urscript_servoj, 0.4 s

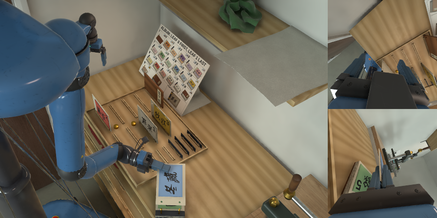R joints 1 -19 78 -91 -83 -138, 268 -440 905, 10 -99 -5, -17 -7 98, 9. L joints -10 30 80 0 -110 25, 596 125 1026, 0 0 -100, 26 -96 0, 94. Torso joints 806. Base. Camera -505 -810 2136, 62 31 -72, 46 -89 1
servoj([0.0178, -0.3361, 1.3532, -1.5854, -1.4444, -2.4110]) # right
rq_move(232) # right
servoj([-0.1731, 0.5205, 1.4026, 0.0012, -1.9199, 0.4400]) # left
rq_move(0) # left
set_torso([0.806])
set_base([0.000, 0.000, 0.0000])

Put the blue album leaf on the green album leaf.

servoj([0.0208, -0.3192, 1.3028, -1.5921, -1.4448, -2.3894]) # right
rq_move(254) # right
servoj([-0.1731, 0.5199, 1.4038, 0.0012, -1.9204, 0.4400]) # left
set_base([0.000, 0.000, 0.0001])
